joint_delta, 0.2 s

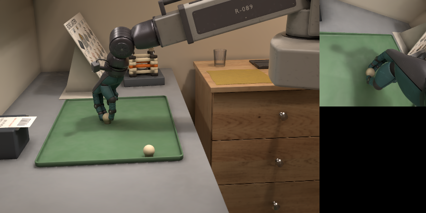R joints -22 75 49 -19 -59 56, 587 183 28, -20 12 -97, 88 -42 -23, 21, tips 15 30 121, 24 66 123, 6 65 122, -8 29 69, -17 30 59. Torso joints 709. Base. Camera -7 1170 431, 38 -87 -31, -92 -39 -2

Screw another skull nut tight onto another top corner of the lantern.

R501500500500500499485t501508498i499496499m500496499r500499496l500500499 B500500500
